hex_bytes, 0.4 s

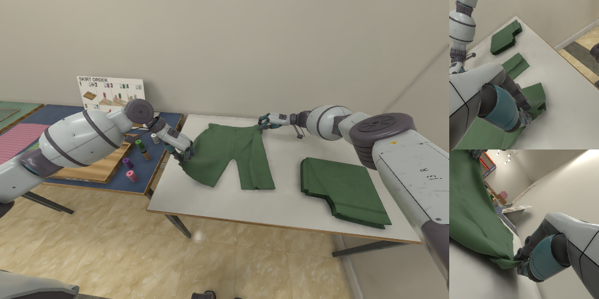R 226 608 709, -53 77 36, -81 -58 4, 0, tips 20 46 154, 35 61 154, 5 61 153. L -182 523 394, -4 100 0, -99 -4 10, 0, tips 21 -48 153, 30 -66 155, 6 -65 154. Base. Camera 662, 0 76 65, 100 0 0

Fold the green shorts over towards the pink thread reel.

800800800800800800FED8008008008008008008008008008CA7E89EF800800800FFF800800800800800800800800800800800800
